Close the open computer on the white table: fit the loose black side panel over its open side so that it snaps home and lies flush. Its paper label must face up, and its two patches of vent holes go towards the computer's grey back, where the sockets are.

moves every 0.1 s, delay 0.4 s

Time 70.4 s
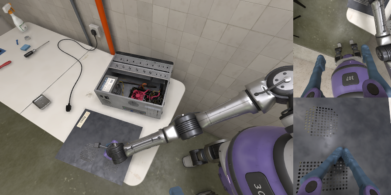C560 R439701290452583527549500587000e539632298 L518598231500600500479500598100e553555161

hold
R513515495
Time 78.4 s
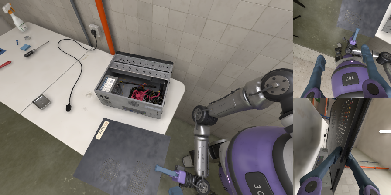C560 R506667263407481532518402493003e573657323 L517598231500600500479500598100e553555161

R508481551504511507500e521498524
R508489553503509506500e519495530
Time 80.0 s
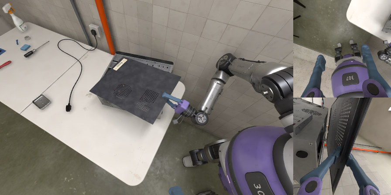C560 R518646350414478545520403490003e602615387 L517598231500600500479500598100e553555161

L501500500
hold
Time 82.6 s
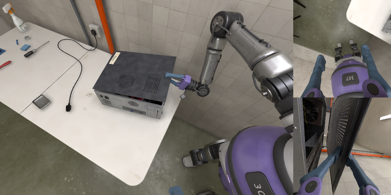C560 R522642375406477524522403495003e580580392 L517598231500600500479500598100e553555161

R500497499502500508500
R500497500502500508500
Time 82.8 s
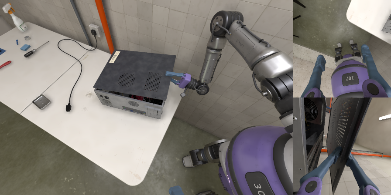C560 R522642376406477524522403494003e580580391 L517598231500600500479500598100e553555161

hold
R500496500502501506500
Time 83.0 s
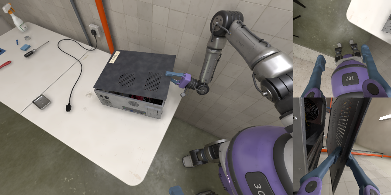C560 R522642376406476524523403494003e580580392 L517598231500600500479500598100e553555161

R500496499502500506500
hold
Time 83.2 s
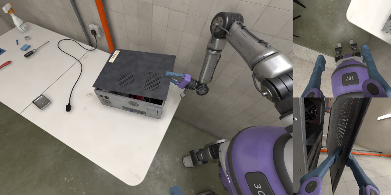C560 R522642376406474523525403494003e581582392 L517598231500600500479500598100e553555161

hold
hold
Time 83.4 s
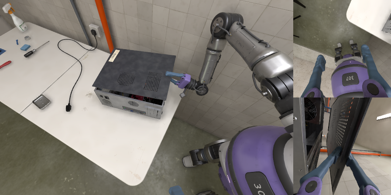C560 R522642376407474524525404494003e581582392 L517598231500600500479500598100e553555161

hold
R501496500502500506500
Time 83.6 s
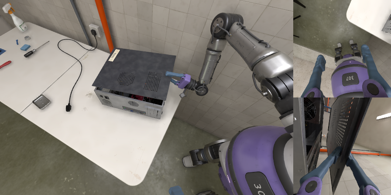C560 R522642376407473523526404494003e581582392 L517598231500600500479500598100e553555161

R501495499
hold
hold
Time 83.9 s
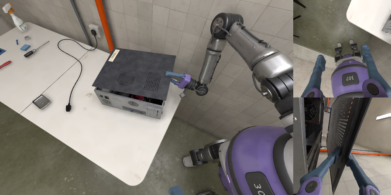C560 R522642376407473524526404493003e581582392 L517598231500600500479500598100e553555161

hold
R500498500500500503500
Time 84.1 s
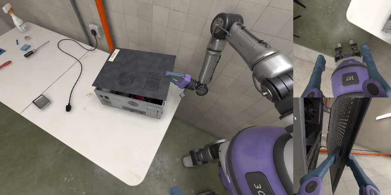C560 R522641376407472523527404493003e581582392 L517598231500600500479500598100e553555161

R501500501500501500500
R501501500500501499500
R501500500500500500500
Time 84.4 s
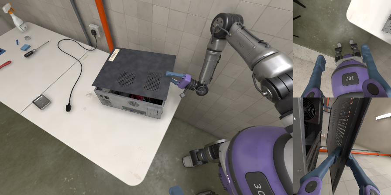C560 R522641375407473523526404493003e581582392 L517598231500600500479500598100e553555161

R500498500500499500500
R500497500500499500500
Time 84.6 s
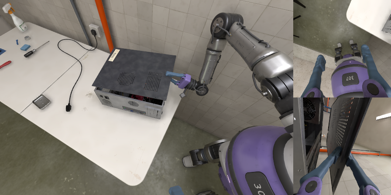C560 R522642376406475524524403494003e580581392 L517598231500600500479500598100e553555161

R500496500500500500500
R500498499499500498500
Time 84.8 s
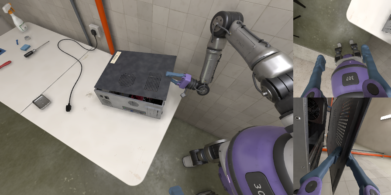C560 R522643376405481525519402495003e579579391 L517598231500600500479500598100e553555161

R500499499498500493500
R500500500497500489500
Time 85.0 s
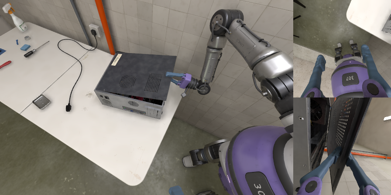C560 R523643376404485525515401496003e578576391 L517598231500600500479500598100e553555161

R500500500496500487500
R501500499496500488500
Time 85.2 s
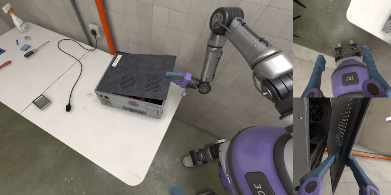C560 R522642376404487525513401497003e577575390 L517598231500600500479500598100e553555161

R501500499497500490500
R501500500498500493500
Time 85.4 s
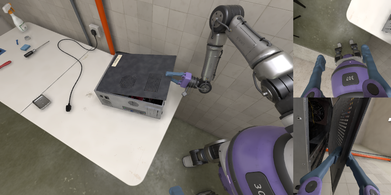C560 R522643376403494525506400499003e574569389 L517598231500600500479500598100e553555161

hold
hold
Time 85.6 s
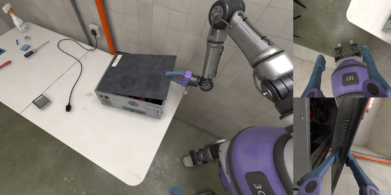C560 R522643376403504525496400501002e570563387 L517598231500600500479500598100e553555161

hold
R500500500499500495540
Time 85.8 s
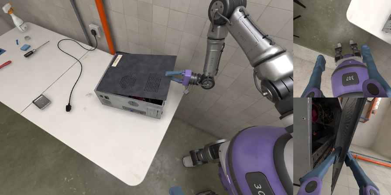C560 R522643376404511525489401503002e568560385 L517598231500600500479500598100e553555161

R500500500499500495540
R500499499499500498540
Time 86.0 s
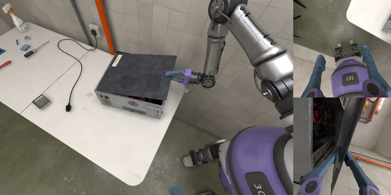C560 R523643376404513525488401504002e568560385 L517598231500600500479500598100e553555161

R500499500500500500540
R500499500500500500540
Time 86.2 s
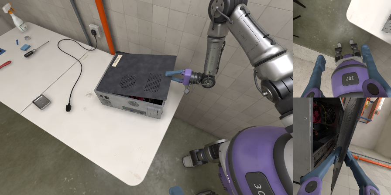C560 R523643376404514525486401504002e567558384 L517598231500600500479500598100e553555161

R500499500500500500540
R500499500500500500540
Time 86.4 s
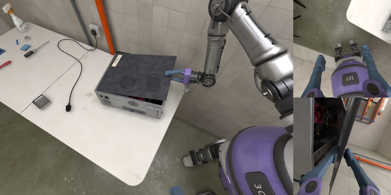C560 R523643376405518525483402505037e567557384 L517598231500600500479500598100e553555161

R500499500500500500540
R500500500500500500538
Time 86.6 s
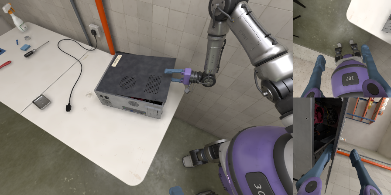C560 R523643376405518525483402505046e567557384 L517598231500600500479500598100e553555161

R501499499
hold
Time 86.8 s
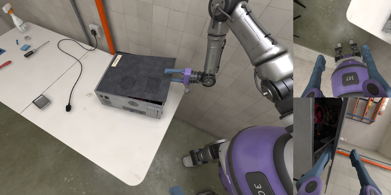C560 R523643376405518525483402505052e567557384 L517598231500600500479500598100e553555161

hold
R499500500499500497500
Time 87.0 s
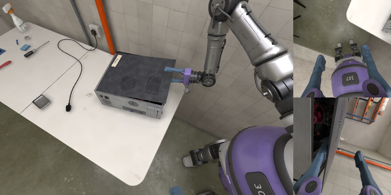C560 R522643376405518525483402505087e567557384 L517598231500600500479500598100e553555161

R497502500498500491500
R495502500497500488500
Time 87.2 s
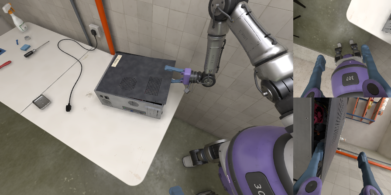C560 R523643376405518525483402505100e567557384 L517598231500600500479500598100e553555161

R495502501496500487500
R500501500497500490500
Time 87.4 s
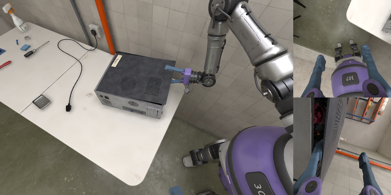C560 R523643376405518525483402505100e567556383 L517598231500600500479500598100e553555161

R506499499499500495500
R510500498e496498496
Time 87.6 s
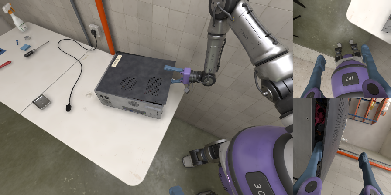C560 R522644376407526525475403507100e565551380 L517598231500600500479500598100e553555161

R510501497
R507504497
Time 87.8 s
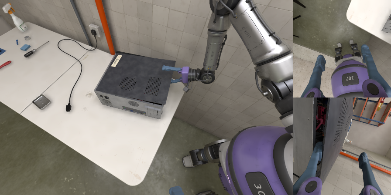C560 R521644376409535524466406509100e563546377 L517598231500600500479500598100e553555161

R504507499
R502509500
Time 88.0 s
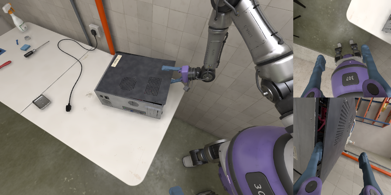C560 R523644376410537524464407510100e563546377 L517598231500600500479500598100e553555161

R500509500
R500508499
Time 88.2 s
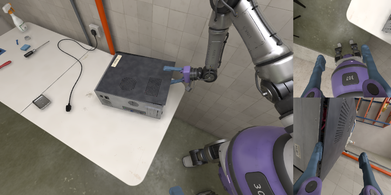C560 R524645375410537523464407510100e563547377 L517598231500600500479500598100e553555161

R501507499
R501506500
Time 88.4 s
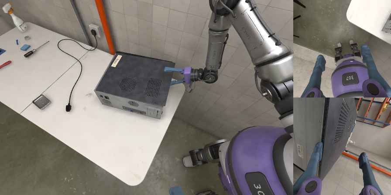C560 R525647375410537524464407510100e563550379 L517598231500600500479500598100e553555161

hold
hold
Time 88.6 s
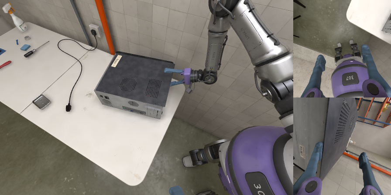C560 R525649375410537524464407509100e564552380 L517598231500600500479500598100e553555161

hold
hold
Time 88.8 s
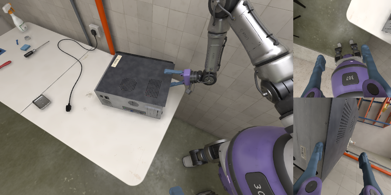C560 R525651375410537524464407509100e565553381 L517598231500600500479500598100e553555161

hold
R499502500
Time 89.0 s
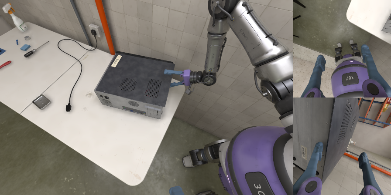C560 R525651375410537524464407509100e565553381 L517598231500600500479500598100e553555161

hold
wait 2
R505498499500500501500
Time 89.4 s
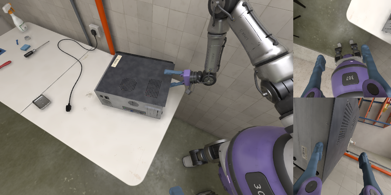C560 R525651375410538524464407510100e565553381 L517598231500600500479500598100e553555161

R510495497
R508489497500500501500
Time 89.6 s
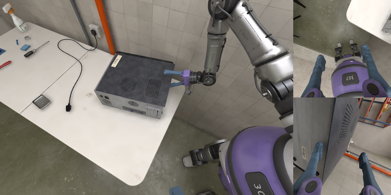C560 R525652375410538524464407510100e565554381 L517598231500600500479500598100e553555161

R502485497500501501500
R496491499
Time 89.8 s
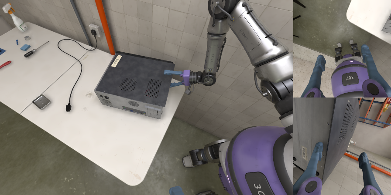C560 R525651375410537524464407509100e565554381 L517598231500600500479500598100e553555161

R492498502e496497497
R491501503
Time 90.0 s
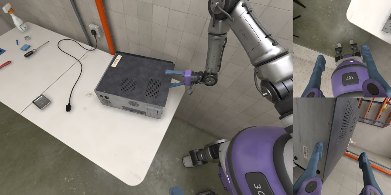C560 R528650374410537523464407510100e565552381 L517598231500600500479500598100e553555161

R491502503
R493502502
